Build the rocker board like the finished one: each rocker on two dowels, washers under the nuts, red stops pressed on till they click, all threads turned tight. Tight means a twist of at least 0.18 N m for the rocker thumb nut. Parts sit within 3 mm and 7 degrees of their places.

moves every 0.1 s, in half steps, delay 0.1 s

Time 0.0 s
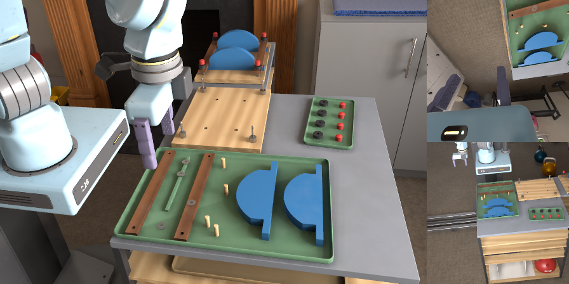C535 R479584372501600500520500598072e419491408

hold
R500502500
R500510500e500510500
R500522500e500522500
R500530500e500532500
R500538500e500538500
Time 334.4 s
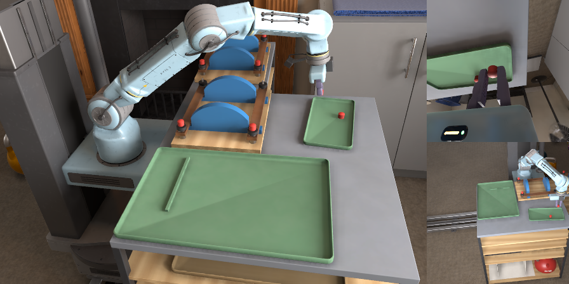C535 R572651525515599496526500597017e488588502

R404474533500494502500e433436490
R404472533500494502500e431440500
R406472535500494502500e428444506
R415476530500494500500
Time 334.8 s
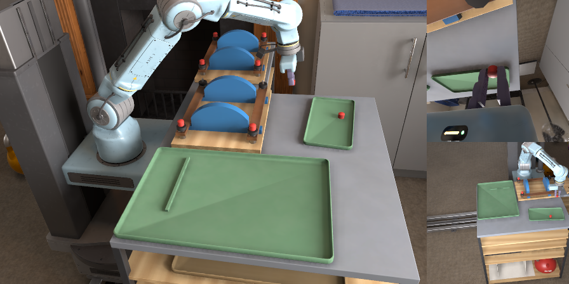C535 R551645532514599496522500597017e473573500

R428480526500496500500
R449492519
R472508510500498502500
R490512503
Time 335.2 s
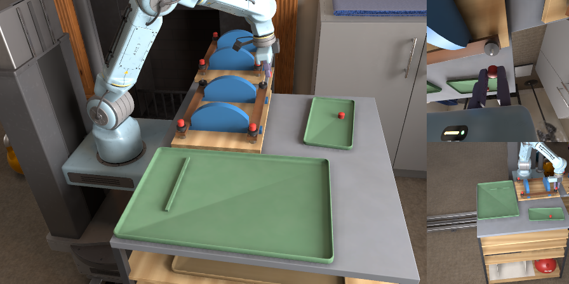C535 R535641538515599497520501598017e460564502

hold
hold
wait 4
R495500503
R489502505
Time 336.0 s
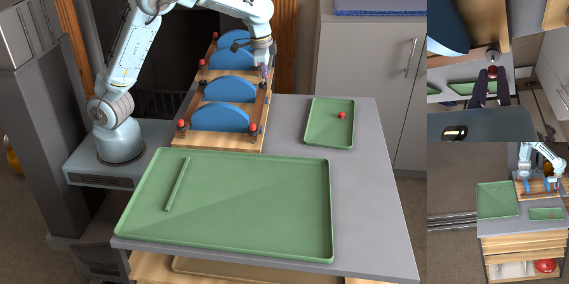C535 R533643538514599497519501598017e460564502

R489504505
R492506503
R496506501502500500500
R498506502
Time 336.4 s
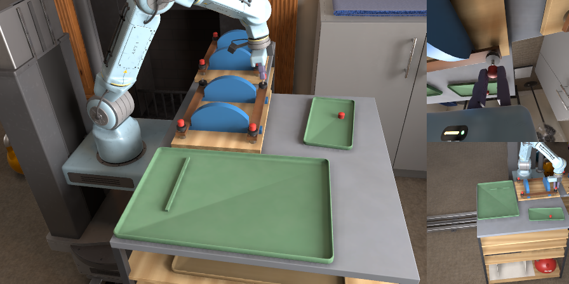C535 R531644539514599497519501598017e459563503

R500508500
R502510498
R502510498
R500508500
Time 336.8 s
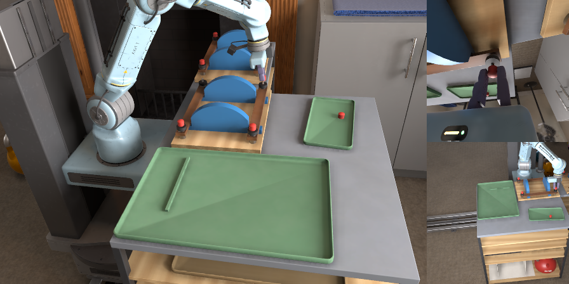C535 R531645539514599497519500598017e459564503

hold
hold
hold
R500506500
R500514500
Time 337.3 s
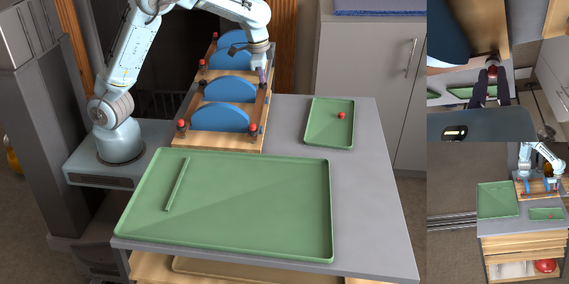C535 R531647539514599497519500598017e460564503

R500516500
R500518500
R500522500
R500524500
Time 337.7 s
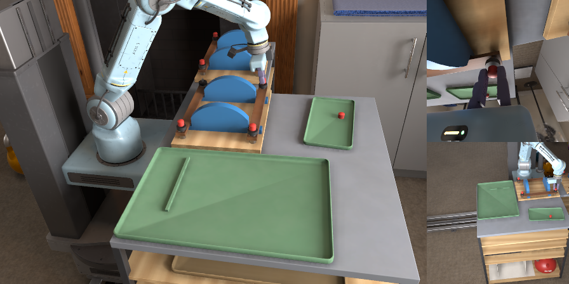C535 R531648539515599497519500598017e460564503

hold
hold
hold
R500510502
R500502502502500502510
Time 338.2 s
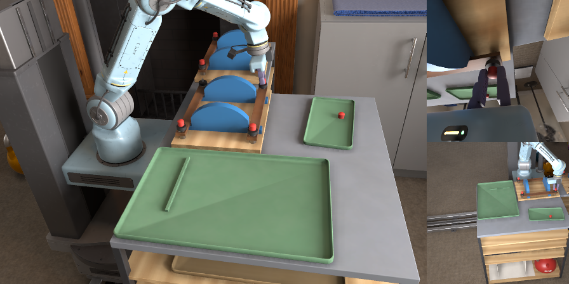C535 R531648539515599497519501598017e460564503

R500500502502500502507
hold
hold
hold
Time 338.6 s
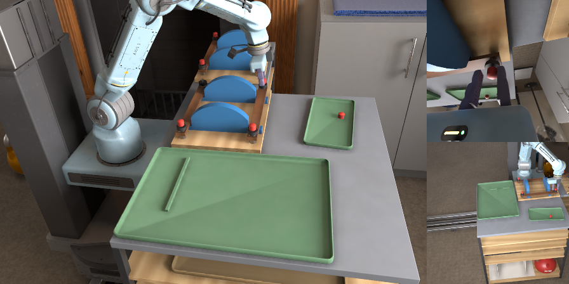C535 R531648540514599497519500598027e460564503

hold
hold
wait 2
R502482500
R506466501500500500503
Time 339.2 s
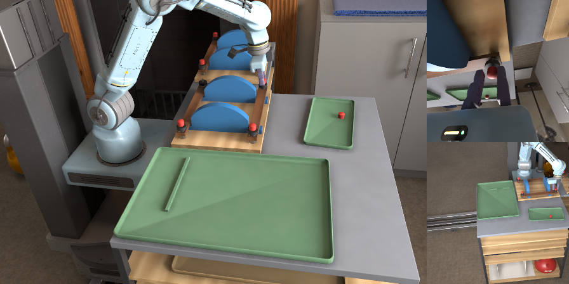C535 R531648539513599497519500598024e460564503

R517474492500502500500e505504493
R535492479
R560508462500504502500
R578514451500504502500
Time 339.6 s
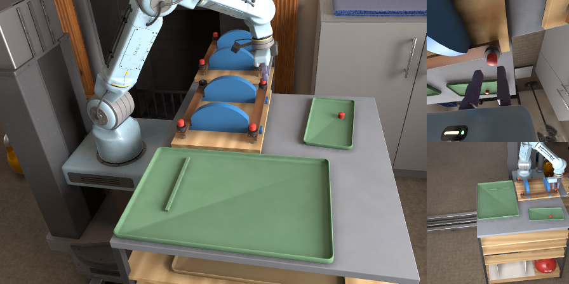C535 R535643537513599497520500598027e462565501

R589518444501504504500
R591518440502506502500
R592520438502506502500
R591518440500506502500e569570486
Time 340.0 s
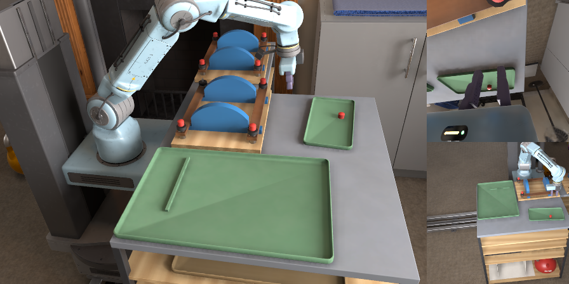C535 R554647526511599498523500597027e475575498

R591518442500506502500
R587516444500504502500
R576514452500504502500
R565514459500504502500
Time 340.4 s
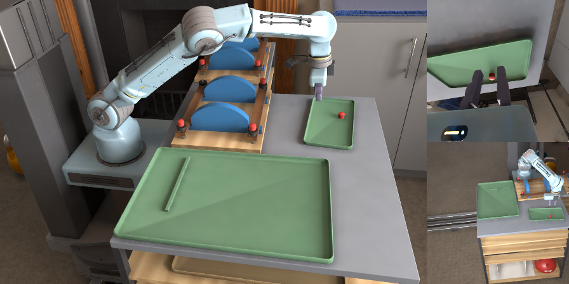C535 R573650513508600497527500596027e490592496

R553512467500504500500
R536518477
R520520487
hold
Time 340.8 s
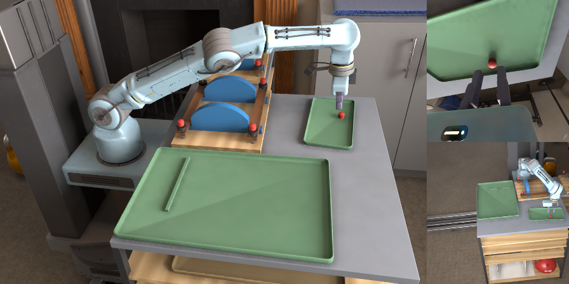C535 R585654505507600497529500596027e500606500

R502502498500500500500
hold
hold
hold
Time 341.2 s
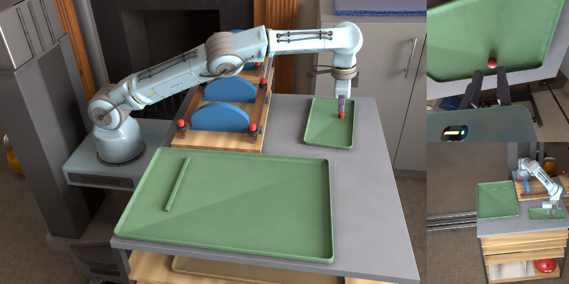C535 R586655505507600497529500596027e501608500

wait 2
R500504500
R502508502
R502514500
R500518500
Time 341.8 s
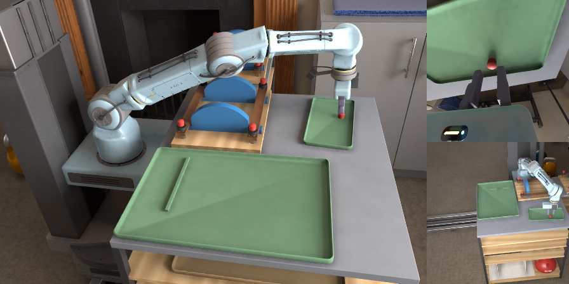C535 R586656505507600497529500596027e501608500

R500524498
R501524496
R501518496
hold
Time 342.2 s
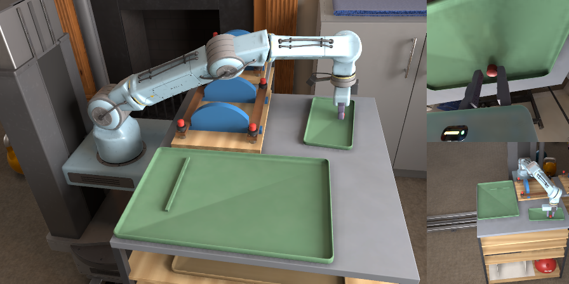C535 R586661504507600497529501596027e501609499

hold
R500500500500500500473
hold
hold
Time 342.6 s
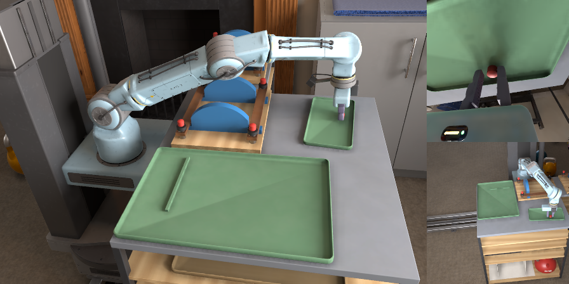C535 R586661504507600497529500596022e501610499

hold
hold
hold
hold
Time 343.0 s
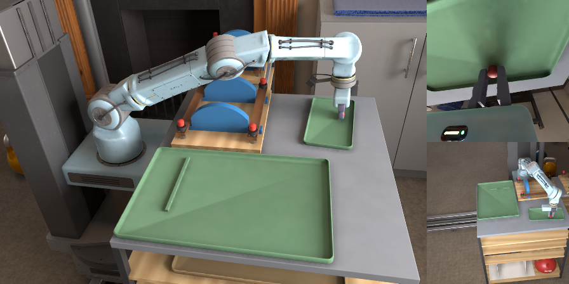C535 R586661504507600497529500596017e501610499

hold
R498476502
R491454505
R472448512
R450458521
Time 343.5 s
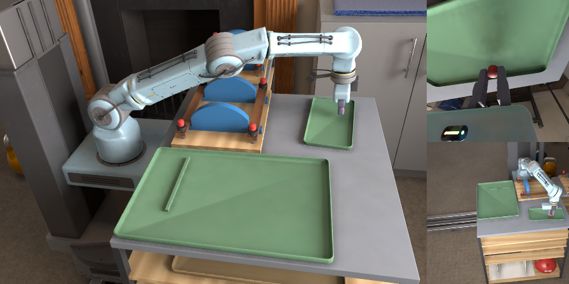C535 R585656504507600497529500596017e501607500

R431466529500498500500e441416471
R418476535
R410478538502496500500
R403476543
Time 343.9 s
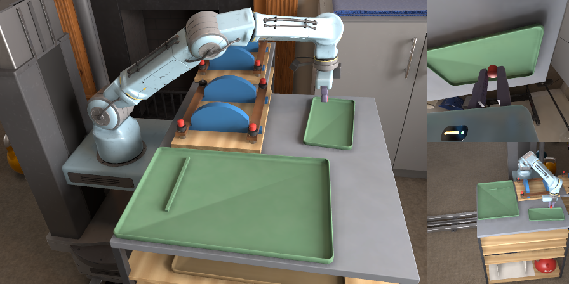C535 R572649510508600497528500596017e489590495

R399476542500496502500
R399474544
R399474544500498502500e424440507
R399476544500496502500
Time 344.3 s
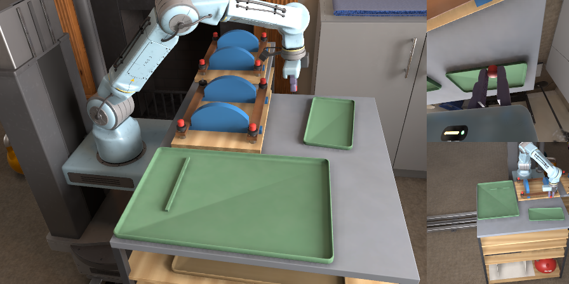C535 R550644520508600498526500597017e471573495

R399476544
R399474544500496500500
R399474542
R399474542502498502500
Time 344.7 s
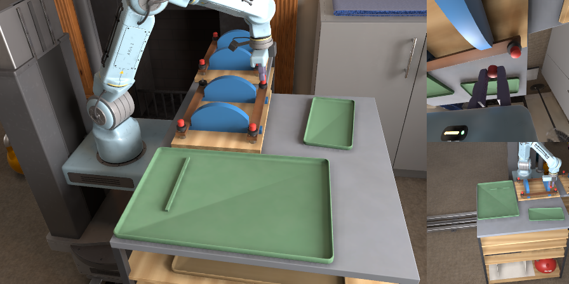C535 R527639529508600498523501597017e453561500

R401474544502496502500
R400474546
R403476543500496500500
R409480540500496500500
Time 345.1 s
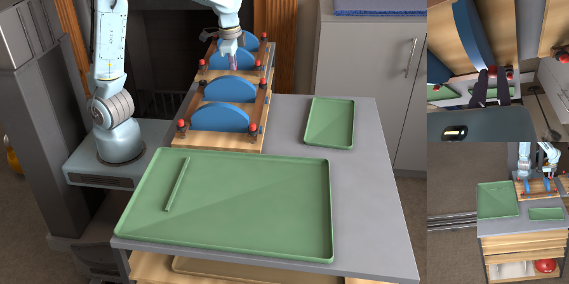C535 R505633539508600498521500598017e432552511

R426494534500496502500
R444510526
R461526517
R472538512
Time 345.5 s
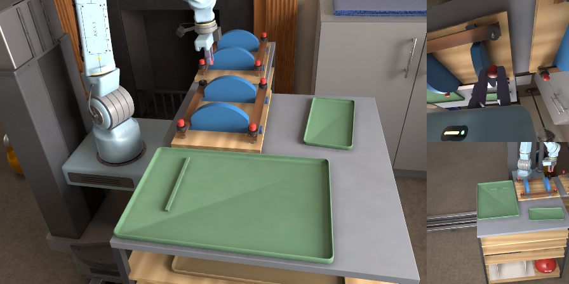C535 R488632546507600498519501598017e413550523

R483544508
R491544505
R498530502
R500512500
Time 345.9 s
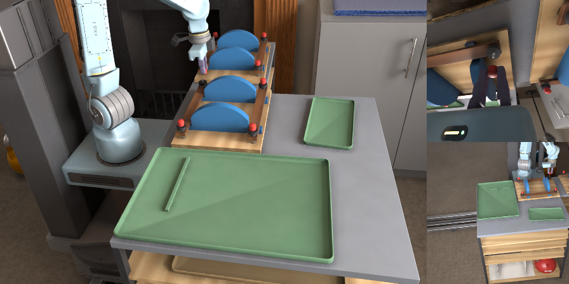C535 R484641548507600498519501598017e415550522

hold
hold
hold
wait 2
R496500501
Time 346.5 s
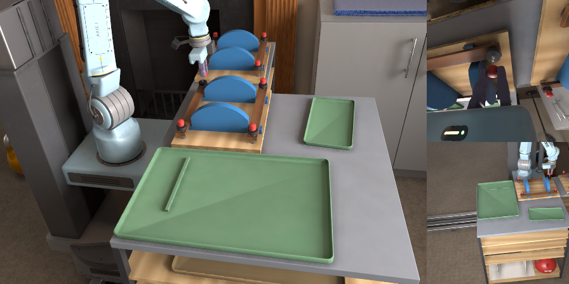C535 R484643548507600498519501598017e416550522

R492502503
R489504505
R492506503
R496508501
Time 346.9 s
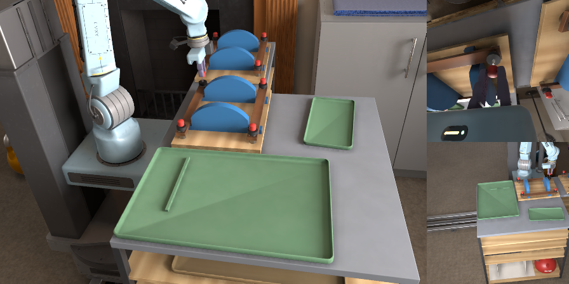C535 R482644549507600498519501598017e415550523

R498508502
R500508500
R502508500
R502508500
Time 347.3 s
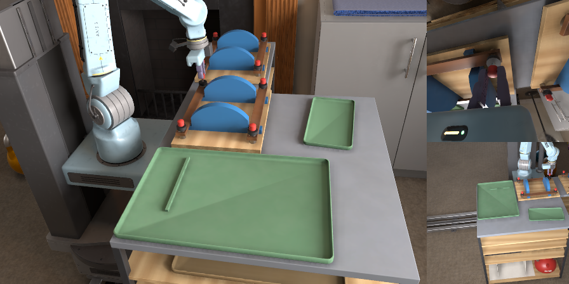C535 R482645549507600498519501598017e416550522

R500508500
hold
hold
hold
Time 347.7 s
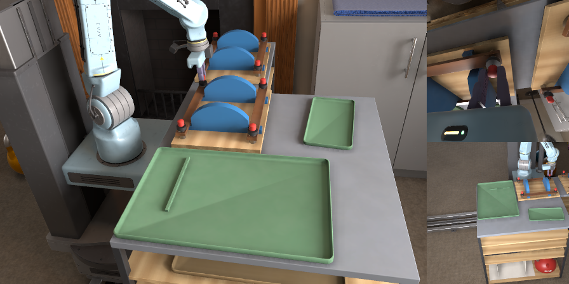C535 R482647549507600498519501598017e417550521

R500508500
R500514500
R500516500
R500518500
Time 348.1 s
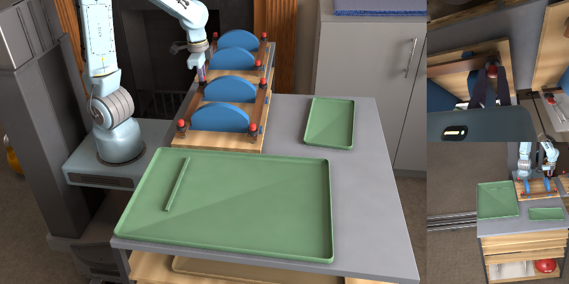C535 R482648549507600498519501598017e419550520

R500522500
R500524498
hold
hold
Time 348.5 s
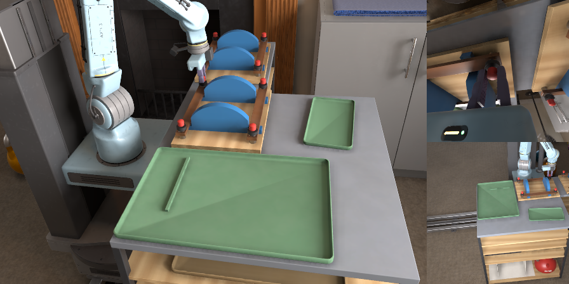C535 R482649549507600498519501598018e420551519

R498514500
hold
R498512500
R498502500
R498490500
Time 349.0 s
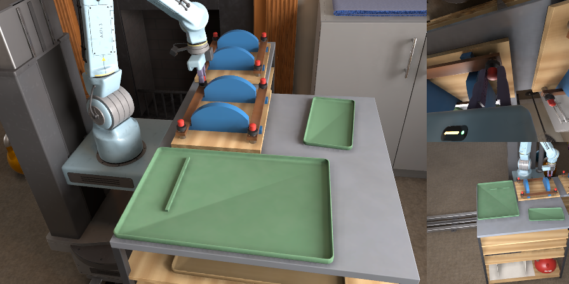C535 R482649549507600498519501598017e420551519

R500488500
R500494500500500500510
R500500500500500500507
hold
